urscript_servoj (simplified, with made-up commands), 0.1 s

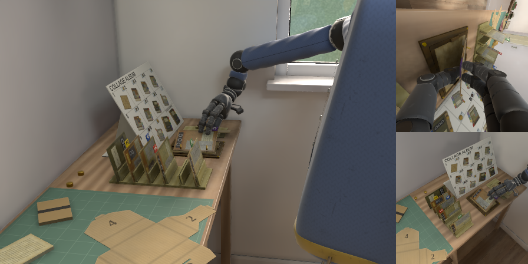R joints 78 66 -97 71 -60 61 4, 759 -511 58, 2 87 -49, -15 49 86, 0, tips 0 -11 176, 15 9 177, -15 9 177. Torso joints 672. Base. Camera -85 861 654, 51 -79 -35, -85 -53 -2
servoj([1.3628, 1.1536, -1.6870, 1.2380, -1.0413, 1.0609, 0.0737])
rq_move(255)
set_thumb([0.000, -0.011, 0.176])
set_index([0.015, 0.009, 0.177])
set_middle([-0.015, 0.009, 0.177])
set_torso([0.672])
set_base([0.000, 0.000, 0.0000])

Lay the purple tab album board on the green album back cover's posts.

servoj([1.3861, 1.1792, -1.6705, 1.3171, -1.0459, 0.8869, 0.1397])
rq_move(254)
set_thumb([0.000, -0.002, 0.173])
set_index([0.015, 0.001, 0.174])
set_middle([-0.015, 0.000, 0.173])
set_base([0.000, 0.000, -0.0004])
